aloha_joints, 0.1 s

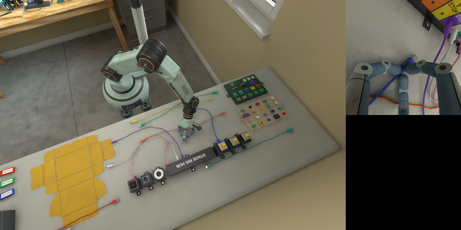R joints -43 41 109 107 -43 21, 443 244 7, 48 -34 -81, -17 -94 30, 12, tips 0 -13 132, 12 7 133, -12 8 132. Torso joints 282. Base. Camera 742 89 1019, -42 13 -90, 38 92 -4
[-0.752, 0.718, 1.896, 1.875, -0.745, 0.367, 0.09, 0.000, -0.013, 0.132, 0.012, 0.007, 0.133, -0.012, 0.008, 0.132, 0.282, 0.000, 0.000, 0.000]

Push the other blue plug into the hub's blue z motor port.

[-0.752, 0.728, 1.890, 1.873, -0.752, 0.367, 0.03, 0.000, -0.009, 0.132, 0.008, 0.004, 0.132, -0.008, 0.005, 0.132, 0.282, 0.000, 0.000, 0.000]
